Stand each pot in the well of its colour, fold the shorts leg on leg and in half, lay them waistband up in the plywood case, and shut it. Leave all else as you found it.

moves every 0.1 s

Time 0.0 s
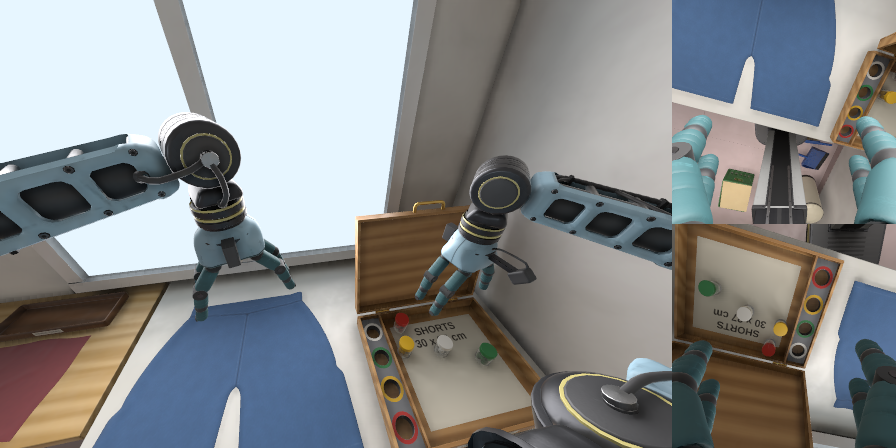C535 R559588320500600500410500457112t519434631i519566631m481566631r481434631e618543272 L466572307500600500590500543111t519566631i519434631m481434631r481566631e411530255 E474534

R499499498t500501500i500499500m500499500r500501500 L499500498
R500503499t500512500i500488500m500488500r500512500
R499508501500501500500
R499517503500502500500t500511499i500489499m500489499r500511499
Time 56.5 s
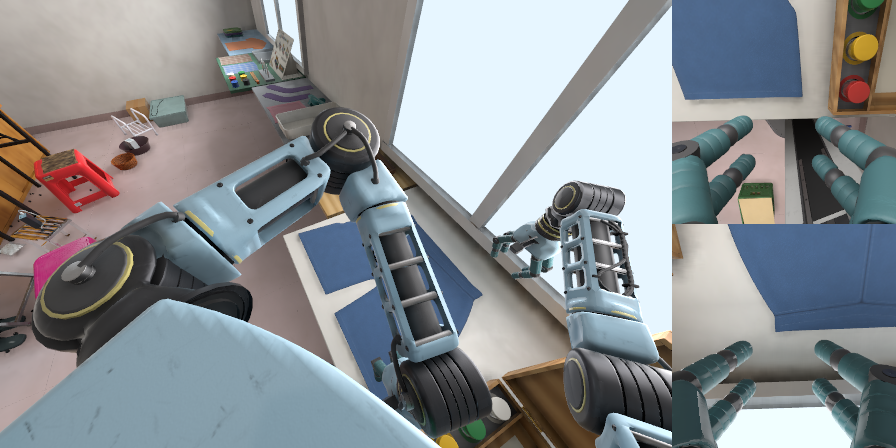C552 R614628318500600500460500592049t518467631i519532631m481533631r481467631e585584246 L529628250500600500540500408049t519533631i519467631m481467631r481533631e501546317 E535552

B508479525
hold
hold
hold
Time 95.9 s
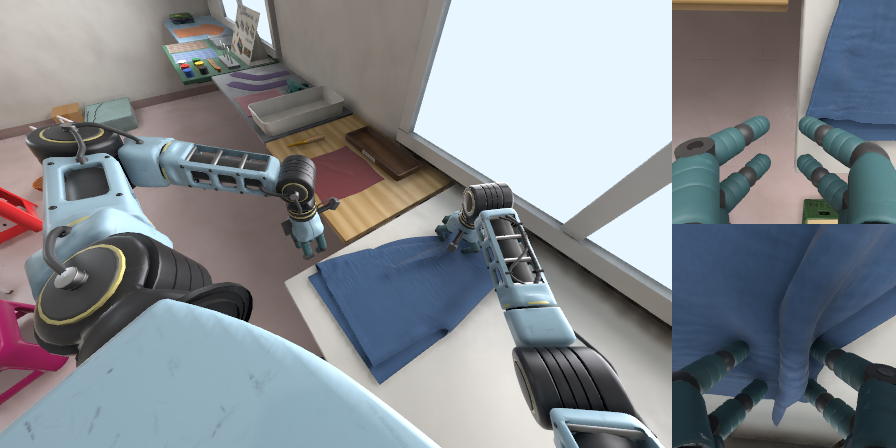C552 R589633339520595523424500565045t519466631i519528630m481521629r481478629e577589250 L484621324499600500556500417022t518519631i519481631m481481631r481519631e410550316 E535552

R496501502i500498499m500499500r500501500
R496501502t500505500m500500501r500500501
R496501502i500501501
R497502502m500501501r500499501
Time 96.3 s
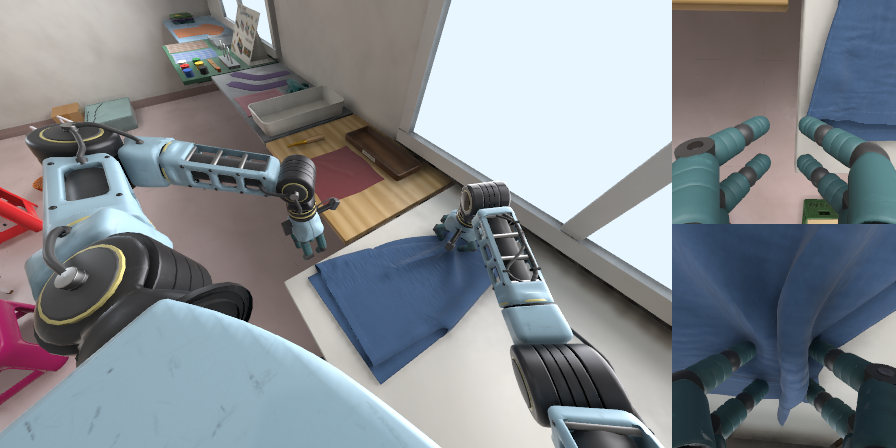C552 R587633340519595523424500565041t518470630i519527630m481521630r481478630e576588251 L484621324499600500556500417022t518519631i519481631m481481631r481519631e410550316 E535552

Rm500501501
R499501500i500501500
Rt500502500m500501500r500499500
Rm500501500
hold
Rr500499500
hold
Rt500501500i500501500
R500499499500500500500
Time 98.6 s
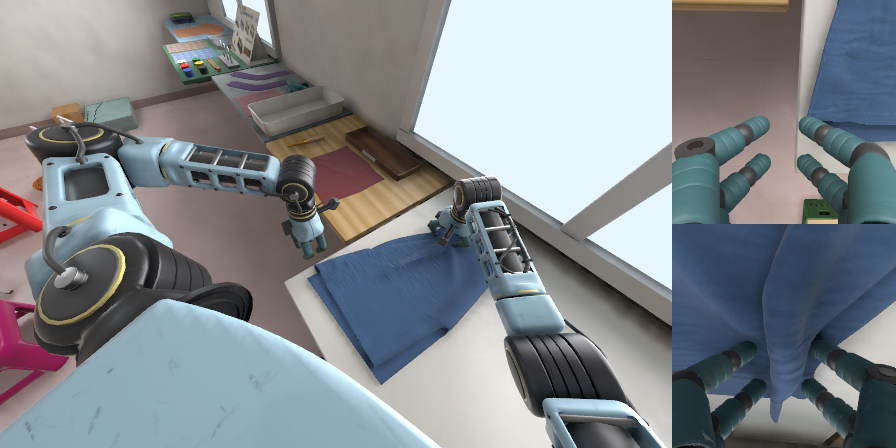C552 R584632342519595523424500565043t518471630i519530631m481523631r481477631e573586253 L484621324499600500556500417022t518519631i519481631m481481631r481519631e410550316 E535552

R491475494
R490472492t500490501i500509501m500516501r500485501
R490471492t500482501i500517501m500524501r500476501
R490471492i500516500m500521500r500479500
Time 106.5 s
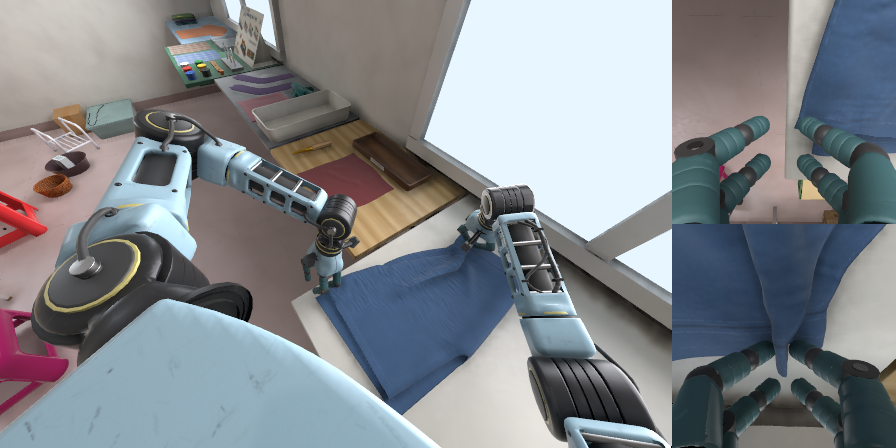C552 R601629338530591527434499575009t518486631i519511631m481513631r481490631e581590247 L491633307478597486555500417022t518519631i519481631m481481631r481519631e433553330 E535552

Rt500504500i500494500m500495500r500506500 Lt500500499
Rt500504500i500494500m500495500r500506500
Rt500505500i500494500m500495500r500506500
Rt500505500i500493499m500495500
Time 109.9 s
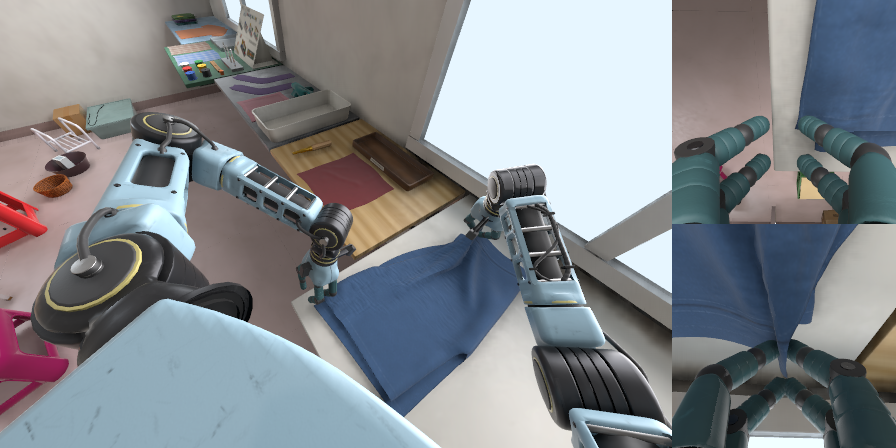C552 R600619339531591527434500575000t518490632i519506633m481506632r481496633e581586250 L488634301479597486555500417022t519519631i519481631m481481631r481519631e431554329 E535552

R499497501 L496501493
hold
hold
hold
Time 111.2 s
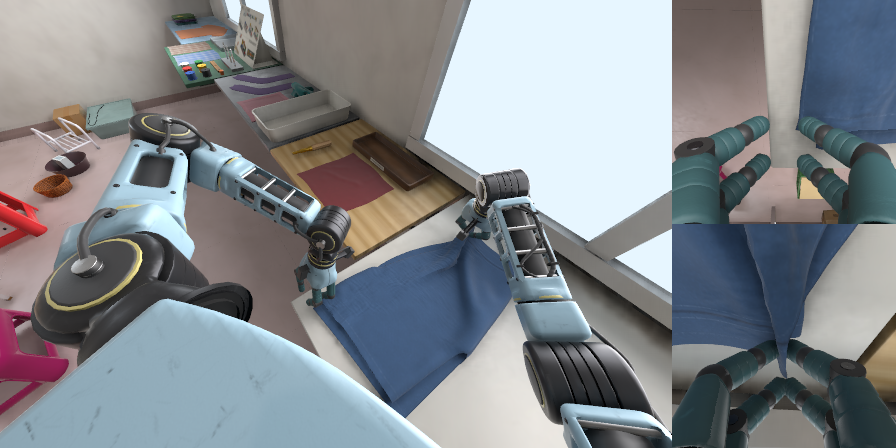C552 R597624342531591527434500575000t518490632i519506633m481506632r481496633e578586251 L487634300479597486555500417022t518519631i519481631m481481631r481519631e431554329 E535552

R498512501 Lt500501500
R499512500
R499512500
R499511500
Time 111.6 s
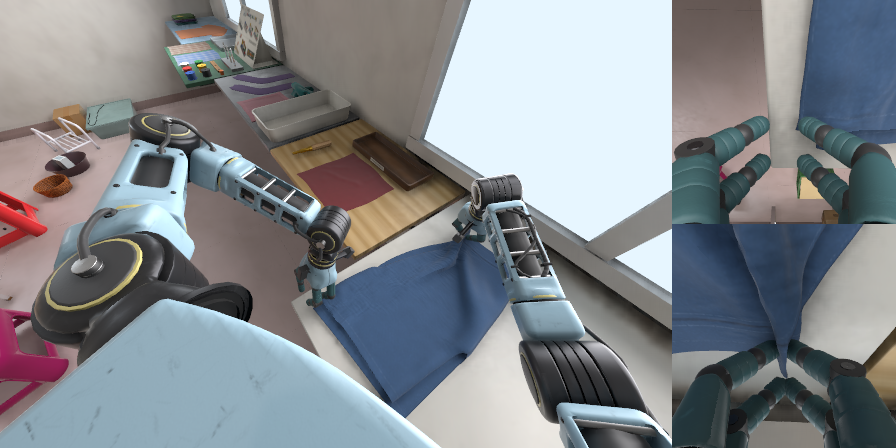C552 R597627342530592527434500575000t518490632i519506633m481506632r481496633e577586252 L487634300479597486555500417022t518519631i519481631m481481631r481519631e431554329 E535552

R499508500 Lt501501501
hold
hold
hold
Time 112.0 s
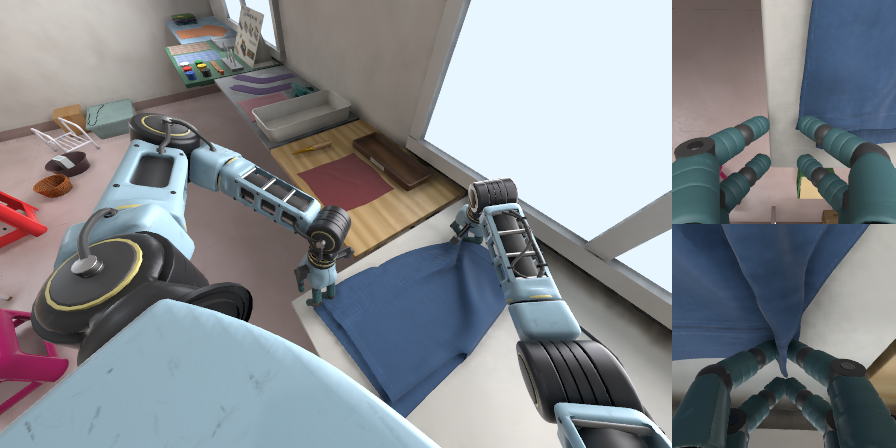C552 R597630343530591527434500575000t518490632i519506633m481506632r481496633e577586252 L487633300479597486555500417022t519519631i519481631m481481631r481519631e431554329 E535552

hold
hold
Lt500502500
hold
hold
R500499499 Lt499501501
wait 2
R499500501t500525486i500465475m500469477r500533475 L500497498
R498500502t500511494i500483489m500486490r500515489 L500494499
R497500503500500499500t500495498i500506497m500507498r500492497 L500491499
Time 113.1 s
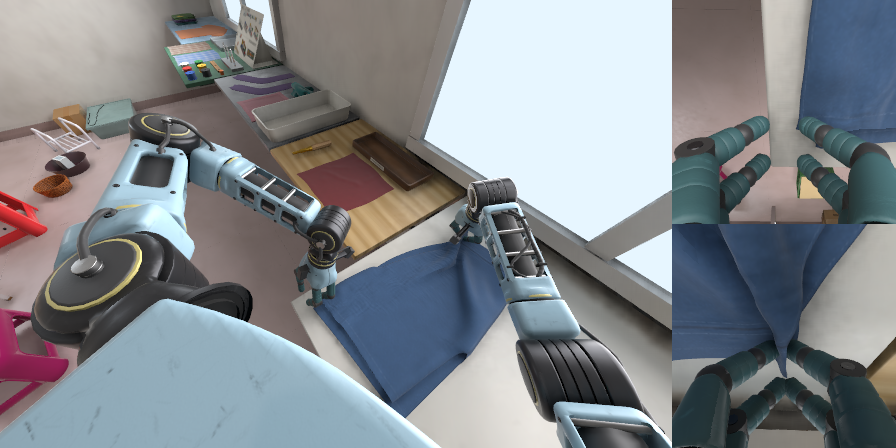C552 R597630343530592527434500575000t518490632i519506633m481506632r481496632e577586252 L487633300479597486555500417022t518519631i519481631m481481631r481519631e431554329 E535552

R497500503t500489499i500515499m500515500r500483499 L500489499
R496500505501500501500t500488500i500517499 L500488499t501499500
R495500507503500502500i500512500m500510501 L501487499e500491501
R494500508504500504500t500498500i500504500 L503486501501500500500t500499499e501490501
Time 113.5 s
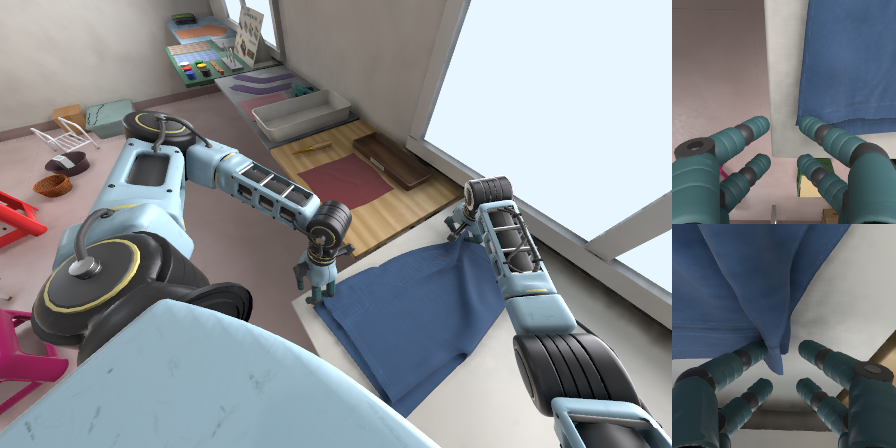C552 R596630345530591527434500575024t518479631i519519631m481518631r481482631e575585253 L487630300479597486555500417022t519520632i519481631m481481631r481519631e430552329 E535552

R493500509505500504500 L506484504e502492501
R493499509505499504500 L508482505501500499500e502494501
R492498509505499504500 L509481506e501494501
R489491503503499504500 L508481506501500499500e501492500
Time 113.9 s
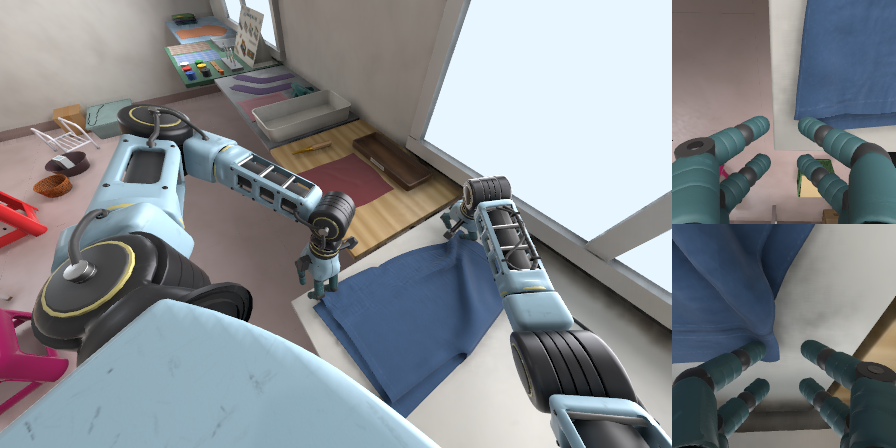C552 R593630348526591532434493574027t518478631i519521631m481521631r481479631e574584254 L489625301479597487555500417022t518519631i519481631m481481631r481519631e430550329 E535552

R486483495501500504500 L509481507501500499500
R484477489 L509481507501500499500
R483474485499500503500 L509480507501500499500
R483473485498500502500 L509481506501500499500
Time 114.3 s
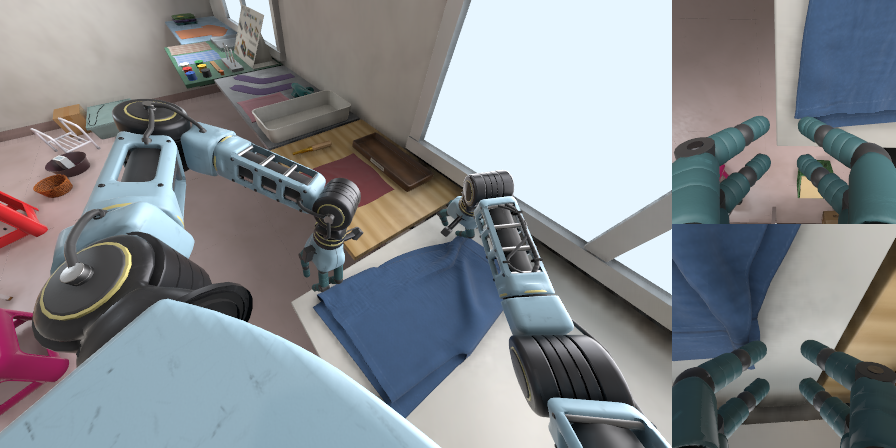C552 R589626347523592533434490574026t518479631i519521631m481521631r481479631e575586253 L492620303480597487555500417022t518519631i519481631m481481631r481519631e431548329 E535552

R482472484497500503500 L509480506501500498500
R482472485 L509481506
R483474485497500503500 L509481506501500498500
R487481489 L507486504501500499500
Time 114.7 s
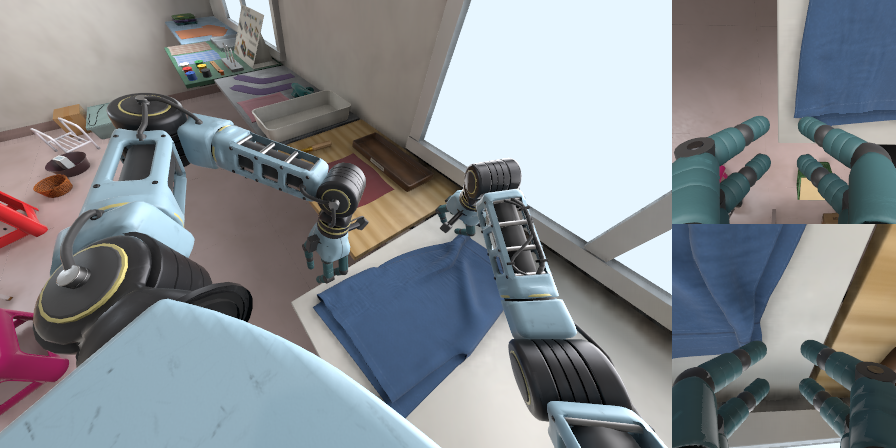C552 R584618343521593531434490574026t518479631i519521631m481521631r481479631e575587252 L494614306482598488555500417022t518519631i519481631m481481631r481519631e431546329 E535552

hold
R497495496
hold
hold
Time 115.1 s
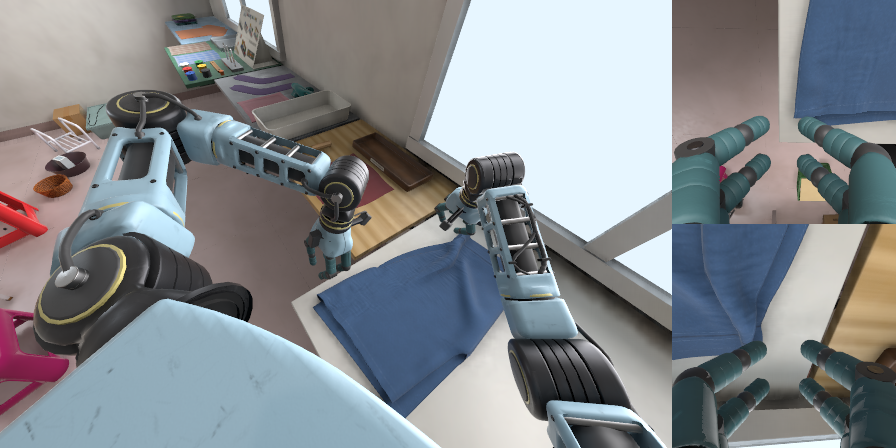C552 R581614341519594529434490575026t518479631i519521631m481521631r481479631e575587252 L496612307483598489555500417022t518519631i519481631m481481631r481519631e432545329 E535552

hold
R500499496500502500500t500494500i500506500m500506500r500493500 L502500499500498500500t500507500i500494500m500494500r500506500
R500499493500504501500t500483500i500517500m500517500r500483500 L505500500501496500500t500518500i500482500m500482500r500518500
R499499488500508502500r500484500 L509500501501492500500t500518500i500482500m500483500
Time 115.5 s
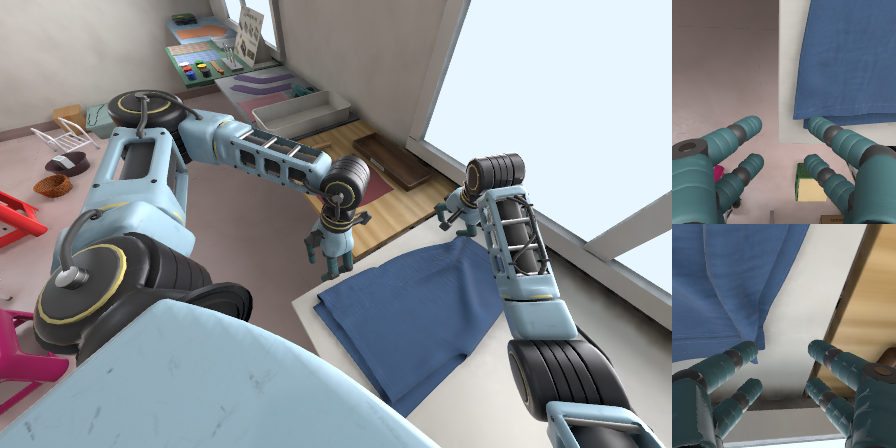C552 R581614340520594529436490576046t518468631i519531631m481530632r481470631e575587252 L497612307483598489557500418043t518531631i519471631m481471632r481529632e432545329 E535552

R499499483500511503500 L513500502502489500500
R498499478500515504500 L517500503502485500500i500494500
R498500474499518504500 L521500503503483499500r500503500
R498499472499521505500 L523500504503481499500
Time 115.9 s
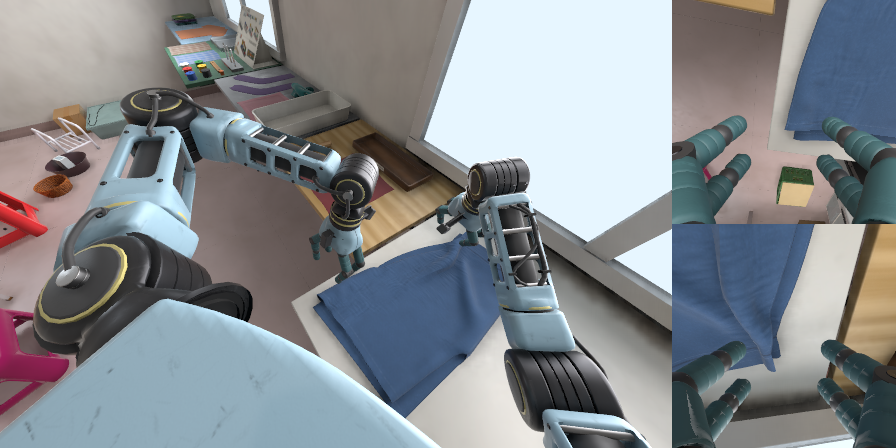C552 R580614334520595526449488585060t518462631i519538631m481538631r481462631e574591249 L502612308485598488569502428059t518538631i519462631m481463631r481537631e436545331 E535552

R498500471499522505500 L524501504503480499500
R498500470499522505500 L524501504503480499500e520496504
R498500470499522505500 L524501504504480499500
R498499471499522505500e500512491 L525500504504480499500
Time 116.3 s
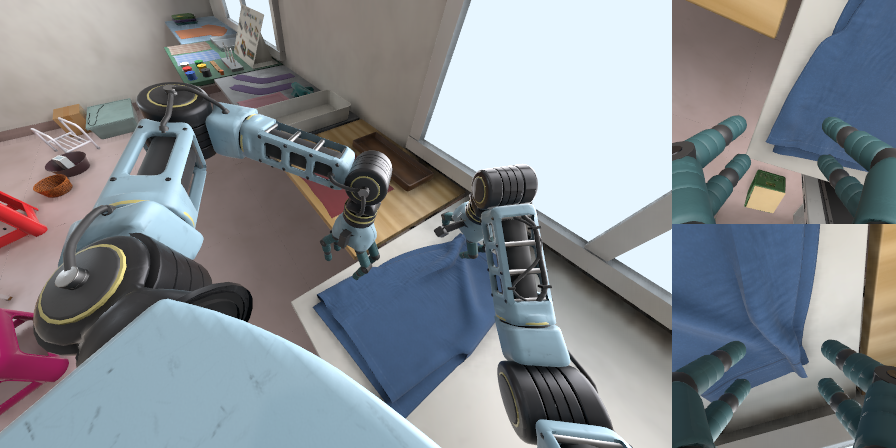C552 R580613325520596521470486594060t518462631i519538631m481538631r481462631e573595246 L509612310488599488583504444060t518538631i519462631m481463631r481538631e442544332 E535552

R498498471499522505500e527499488 L525500504504480499500
R498499471499522505500e543491486 L525500504503480499500
R499500470499522506500e552484484 L525500504503480499500
R499501469498522506500e548482484 L525501504503479499500
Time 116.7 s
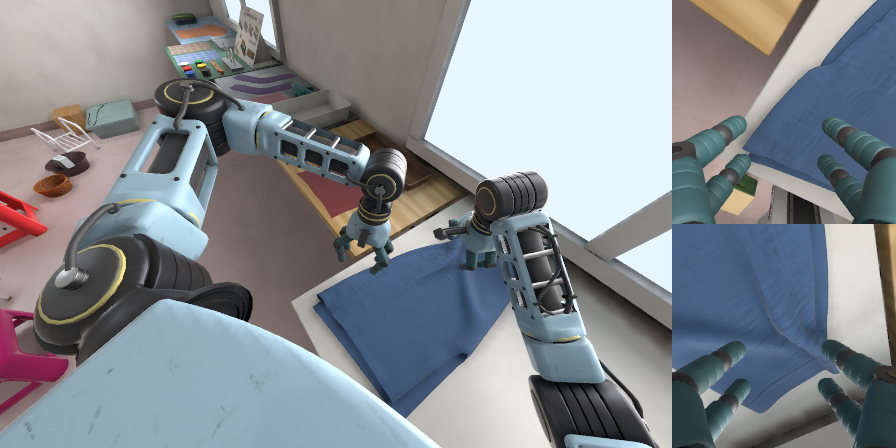C552 R579613318520597517491485598060t518462631i519538631m481538631r481462631e582595242 L516612311490599489592505460060t518538631i519462631m481463631r481538631e448543333 E535552

R499500468498522507500e541482484 L524500504503479499500
R498500469498522506500e535484484 L524501504503480499500
R498500469498522506500e530486484 L524500504504480499500
R498500469498522506500e526488484 L524501504504480499500
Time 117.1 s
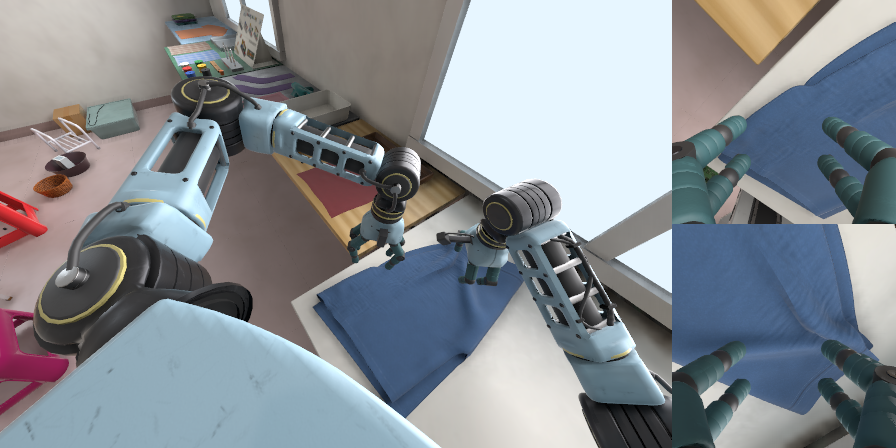C552 R578613307517598510517487598060t518462631i519538631m481538631r481462631e594590237 L524612313493599491599505484060t518538631i519462631m481463631r481538631e454543334 E535552

R499499470499522506500e524489484 L524501504504480499500
R498499470499522506500e521491483 L524501504503480499500
R498499470499522506500e519493482 L524501504503480499500
R498499470499522506500e516494482 L524501504503480499500
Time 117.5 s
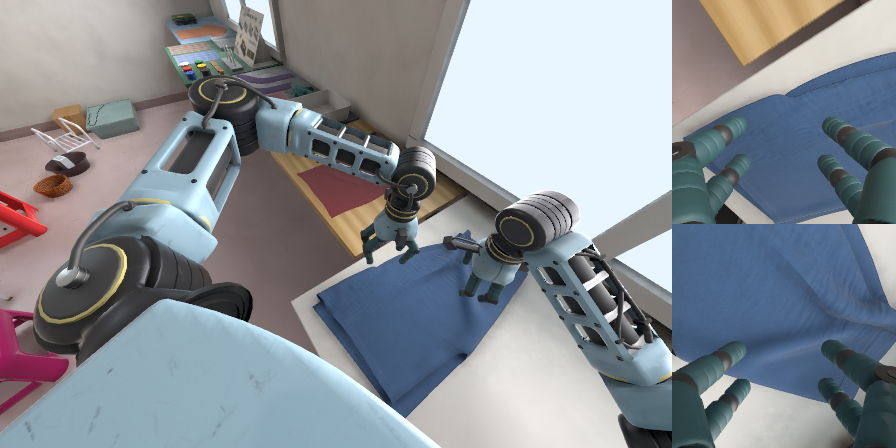C552 R577613299514599507537488592060t518462631i519538631m481538631r481462631e600587232 L531613315495600493600505503060t518538631i519462631m481463631r481538631e460542334 E535552

R498500470499522506500e515496481 L523502504503479499500
R498501470499522506500e513498480 L523503504504479499500
R498503471498522506500e513498480 L523505504504480499500
R498505472498522506500e513497478 L522508504504480498500
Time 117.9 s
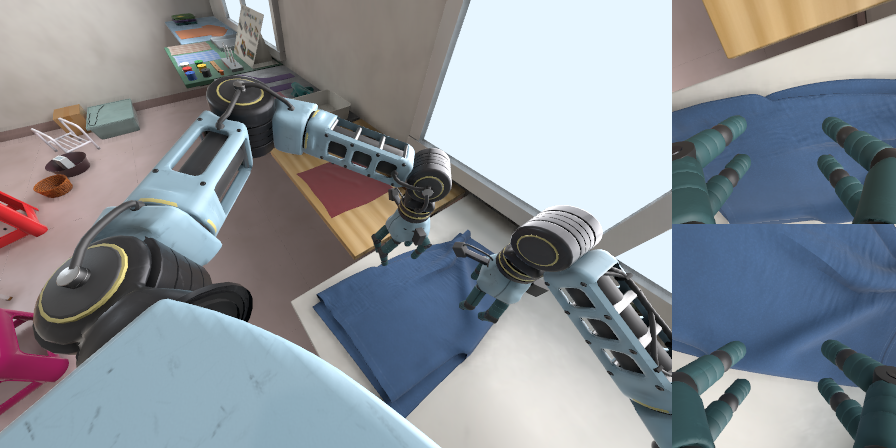C552 R577614289508600503561492579060t518462631i519538631m481538631r481462631e605587225 L539614317497600496596504527060t518538631i519462631m481463631r481538631e466542333 E535552

R498508472498522506500e513495477 L521511504503480498500
R497512474499522506500e513495476 L518514503503480499500
R497515476499521505500e513494476 L516517503503480499500
R498519480499518504500e512493478 L512520502503483499500
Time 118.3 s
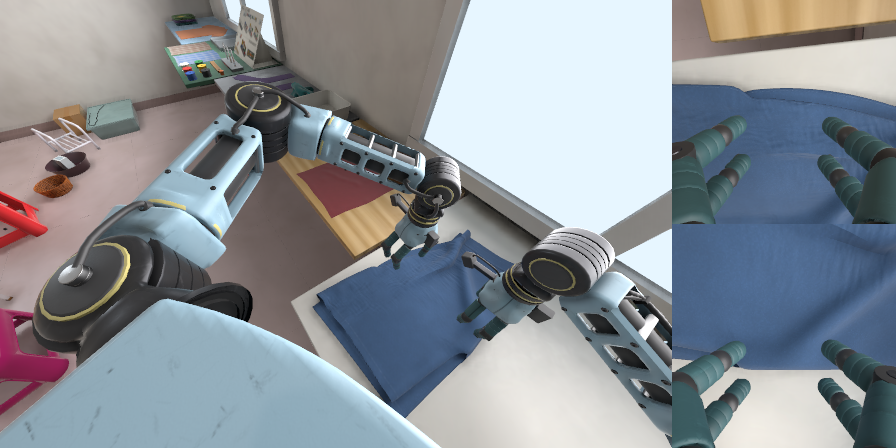C552 R576618282503600501578497563060t518462631i519538631m481538631r481462631e609585218 L545619318499600498588502547060t518538631i519462631m481463631r481538631e472544332 E535552

R498522483499513503500e510492481 L510521501502487499500
R498522488499508503500e508493485 L506520501
R498520491e506495488 L504518500
R499517494500502501500e503498492 L502515500
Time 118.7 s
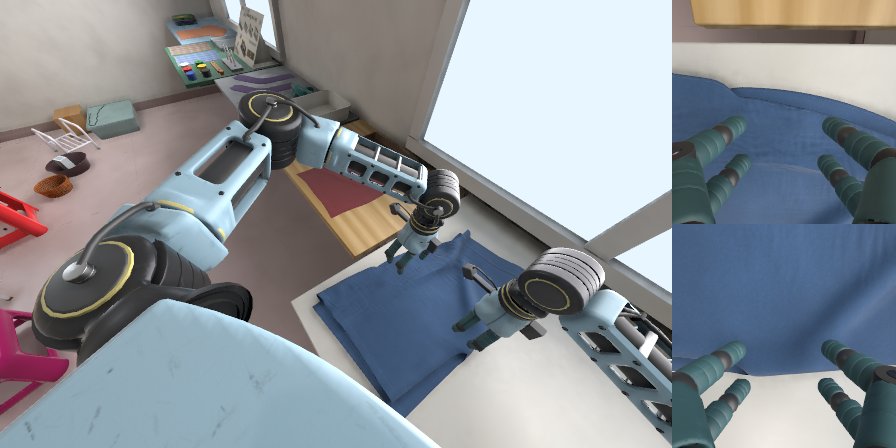C552 R575624278500600500583500556060t518462631i519538631m481538631r481462631e612583213 L547625319499600500584501555060t518538631i519462631m481463631r481538631e475547331 E535552

R499513495 L502511500
R499508497
L500503499
hold
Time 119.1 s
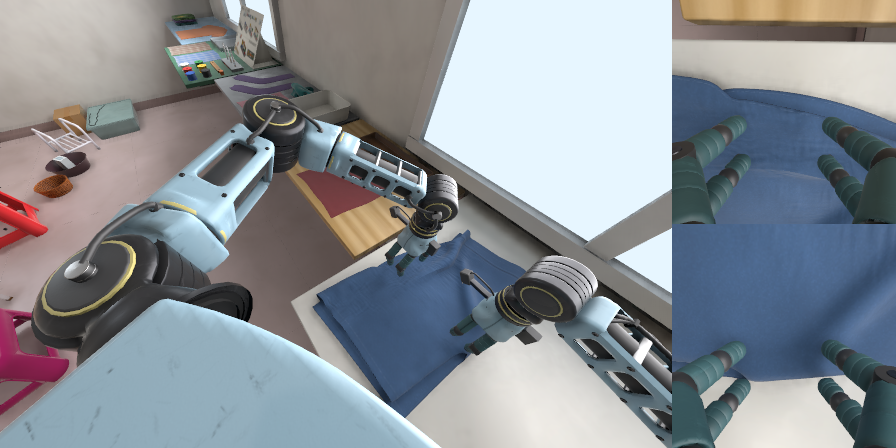C552 R575627277500600500583500555060t518462631i519538631m481538631r481462631e612583211 L548627319500600500584500555060t518538631i519462631m481463631r481538631e476548331 E535552

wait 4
R499499500 L499499500
hold
hold
R499502500 L500501499
R499504500 L501503497
R498507500 L502506495
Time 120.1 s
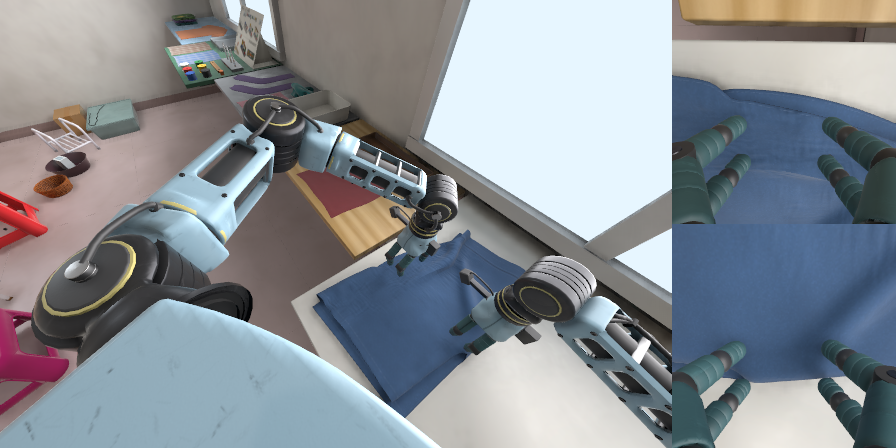C552 R575627277500600500583500555060t518462631i519538631m481538631r481462631e612583211 L548627319500600500584500555060t518538631i519462631m481463631r481538631e476549331 E535552

R498509499 L503508494501499500500
R499511499 L503510495
R499512499 L502511496
R499511499 L500511497
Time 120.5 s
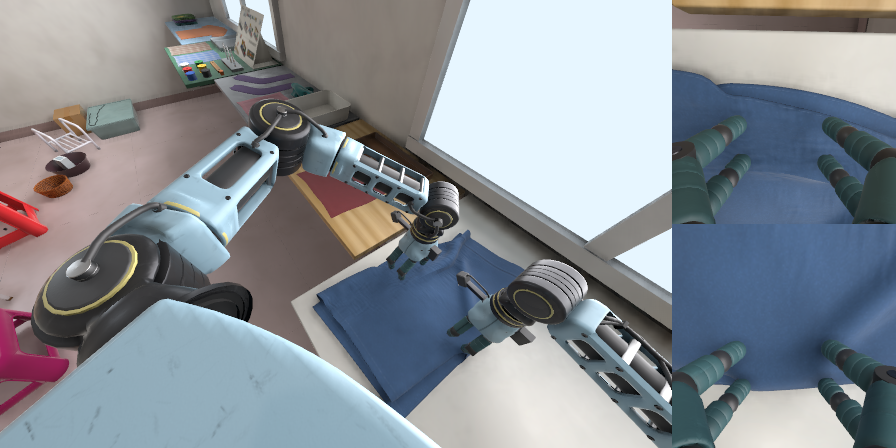C552 R575630277500600500583500555060t518462631i519538631m481538631r481462631e611584211 L549630317500600500583500555060t518538631i519462631m481463631r481538631e478550331 E535552

R499508500 L500509498
R499505500 L499506499
hold
hold
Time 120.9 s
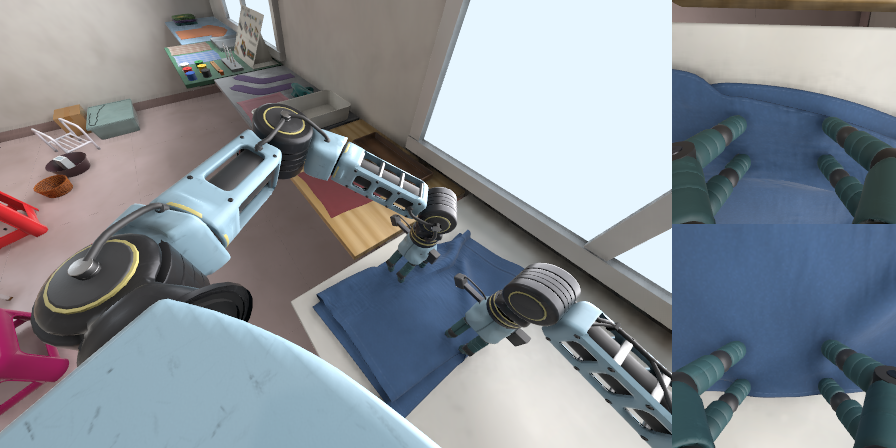C552 R575633277500600500583500555060t518462631i519538631m481538631r481462631e611585211 L549633317500600500583500556060t518538631i519462631m481463631r481538631e478551330 E535552

R499500499
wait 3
R499501499 L499501499
R499502499 L499502499
Rr500499500 L499504499
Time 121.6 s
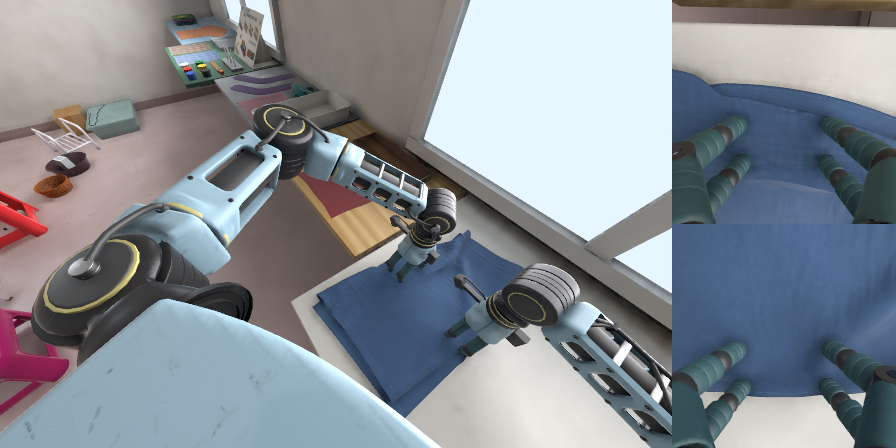C552 R575633277500600500583500555060t518462631i519538631m481538631r481462631e611585210 L549633317500600501583500556060t518538631i519462631m481463631r481538631e478551330 E535552

L500504500
L500504500
R499502500m500499500 L499504500m500499500
hold
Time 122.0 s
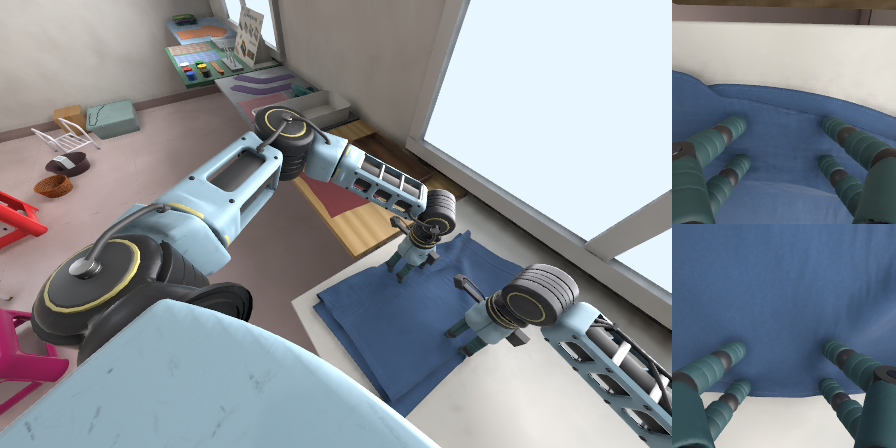C552 R575633277500600500583500555060t518462631i519538631m481538631r481462631e611585211 L549634317500600501583500556060t518538631i519462631m481463631r481538631e479552331 E535552

hold
hold
Lm500499500
hold
Lt501500501m500498500
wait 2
Rt500505500i500495500m500495500r500505500 Lt500495500i500505500m500505500r500495500
R500503500
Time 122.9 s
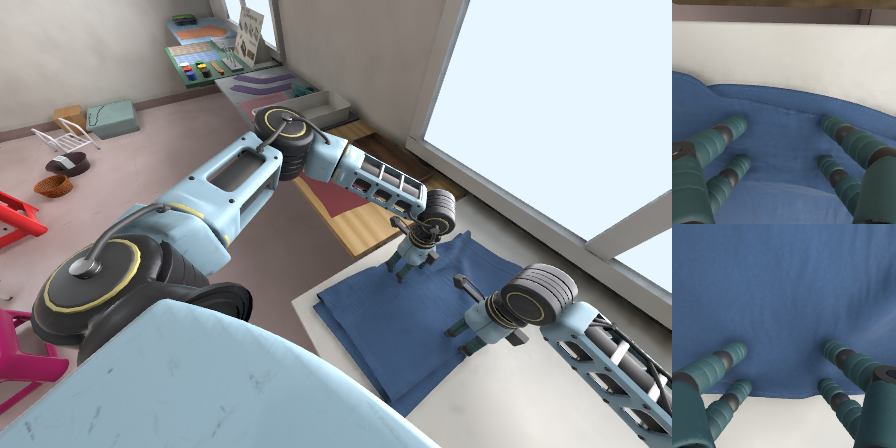C552 R575634278500600500583500555056t518464631i519536631m481537631r481464631e611585211 L549634317500600501583500555057t519536632i519463631m481463631r481537631e479552331 E535552

Rt500505500i500495500m500495500r500505500 Lm500505500r500495500
Rt500505500i500495500m500495500r500505500 Lt500495500i500505500m500505500r500495500
R499502499t500505500i500495500m500495500r500505500 Lt500495500i500505500m500505500r500495500
Rt500505500i500495500r500505500 Lt500495500i500505500m500505500r500495500
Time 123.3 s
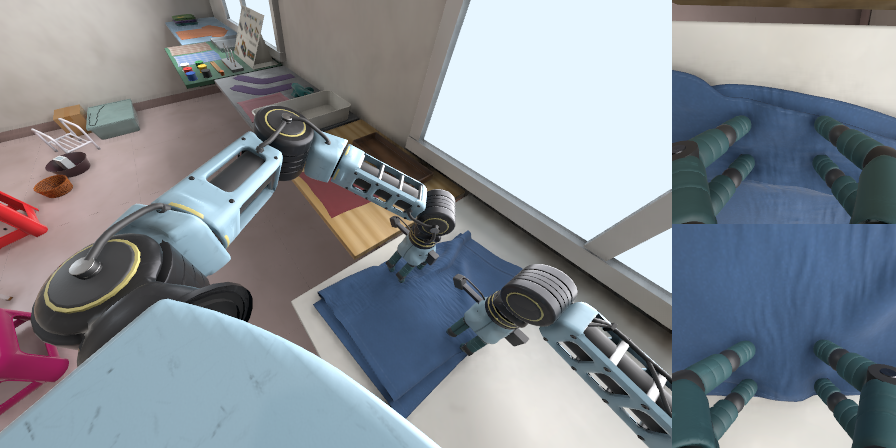C552 R575634278500600500583499555046t518469631i519532631m481534631r481468631e611586211 L549634317500600501583500556050t519532632i519466631m481466631r481533631e479552331 E535552

Rt500505500i500495500m500495500r500505500 Lt500494500i500505500m500505500r500495500
Rt500505500i500495500m500495500r500505500 Lt500494500i500505500m500505500r500495500
R499502500t500505500i500495500m500495500r500505500 Lt500494500i500505500m500505500r500495500
Rt500505500i500495500m500495500r500505500 Lt500494500i500505500m500499500r500495500
